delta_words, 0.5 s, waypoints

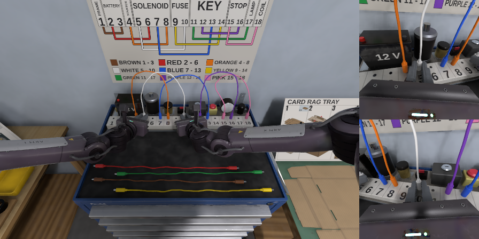R 21 532 531, -25 38 89, 96 0 27, 11. L -153 532 530, 24 38 89, 97 0 -26, 11. Base. Head 0 46. Camera 585, 0 72 69, 100 0 0

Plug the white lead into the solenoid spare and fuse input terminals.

R down 2 tipaway 0 open 15 L down 2 tipaway 0 open 15 B500500500
